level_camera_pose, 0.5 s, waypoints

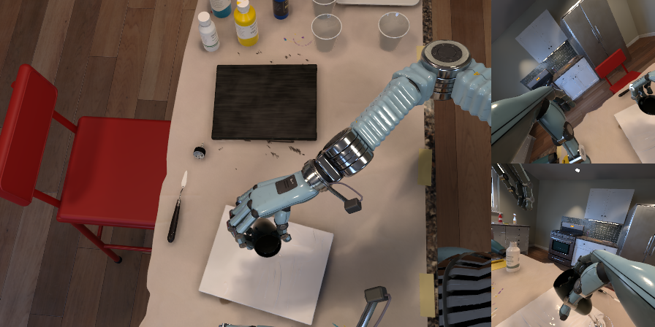R -60 998 199, -4 87 -50, -98 -13 -14, 57, tips 16 42 128, 24 115 127, 7 116 128, -11 113 123, -28 113 106. L -47 839 4, 0 100 0, 100 0 -10, 108, tips 16 -23 126, 25 -155 127, 6 -155 127, -11 -156 122, -28 -156 103. Camera 1148, -9 94 34, 100 9 0
R485750300496587450402487486057t500500500i500500500m500500500r500500500l500500500 L488710251500600500600500490108t500500500i500500500m500500500r500500500l500500500

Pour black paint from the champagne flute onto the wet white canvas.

R485750300495587451402487486042t500511501i499488498m500493498r500498500
